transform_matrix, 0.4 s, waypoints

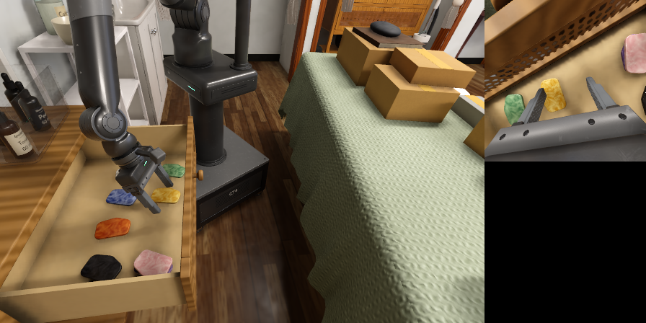R 438 472 51, -27 30 -91, 73 69 1, 80. Camera 564 919 543, -50 -57 -65, -77 63 5
matrix: -0.632 0.725 -0.273 0.438 0.660 0.689 0.300 0.472 0.405 0.010 -0.914 0.051; gripper: 0.080

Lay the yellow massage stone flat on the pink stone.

matrix: -0.690 0.661 -0.295 0.415 0.602 0.751 0.271 0.437 0.401 0.009 -0.916 0.038
